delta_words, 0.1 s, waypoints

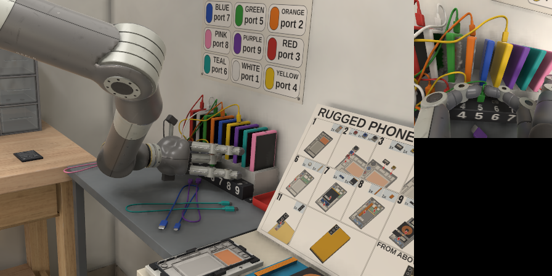R 35 404 1195, 84 14 53, 54 -12 -83, 6, tips 0 -16 158, 30 125 157, 0 13 160, -30 122 160. Base. Camera 473, 1 29 96, 100 -4 0

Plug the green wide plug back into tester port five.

R right 1 down 1 tipaway 0 close 4t500502499i500498502m500497499r500501499 B500500499
